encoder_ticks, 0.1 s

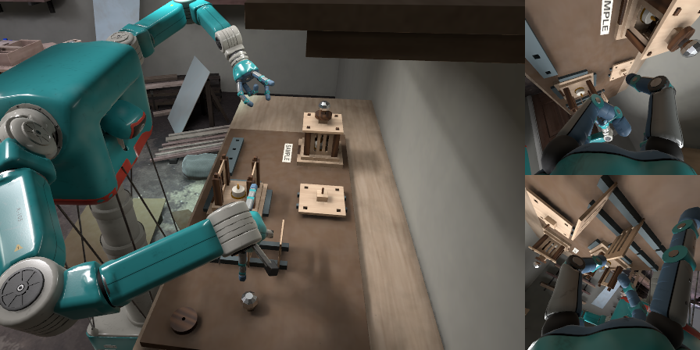R joints 38 65 -26 93 111 -80 -148, 467 -300 134, 4 69 -73, -99 10 4, 28, tips 0 -20 123, 95 0 110, 0 20 123, -95 0 110. L joints 91 82 -86 124 88 -36 -71, 472 191 218, 46 -52 -72, 75 66 0, 54, tips 0 33 124, -17 0 79, 0 -33 124, -94 0 111. Torso joints 485. Camera 519 -827 671, -3 81 -59, 100 3 -1
2477,2788,1753,3107,3314,1139,367,28,0,-20,123,95,0,110,0,20,123,-95,0,110,3085,2977,1068,3464,3049,1640,1238,54,0,33,124,-17,0,79,0,-33,124,-94,0,111,485

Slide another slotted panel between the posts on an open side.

2474,2782,1749,3111,3306,1147,370,22,0,-15,123,96,0,109,0,15,123,-96,0,109,3085,2977,1068,3464,3049,1641,1238,53,0,33,124,-17,0,79,0,-34,124,-97,0,108,485
